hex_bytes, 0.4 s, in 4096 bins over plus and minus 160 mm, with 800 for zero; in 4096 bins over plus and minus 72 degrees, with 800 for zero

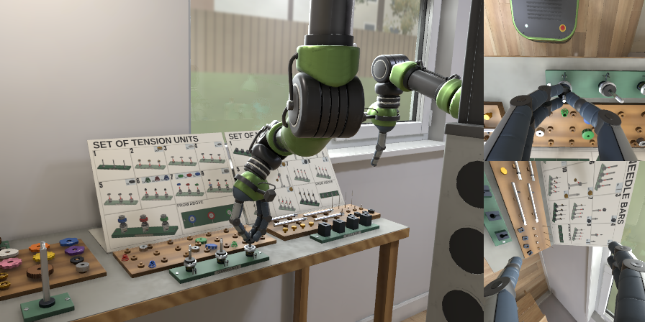R 358 167 1231, -28 72 64, -40 -69 60, 126, tips 0 -75 146, 12 74 147, -12 74 147. L 26 358 955, 0 100 0, -88 0 -48, 2, tips 0 10 145, 12 -10 147, -12 -9 147. Base. Camera 423, 0 19 98, 100 -2 0

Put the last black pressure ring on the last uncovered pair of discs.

8008008008008008000008008008008008008008008008007FC7FD874800800800FFF800800800800800800800800800800800800
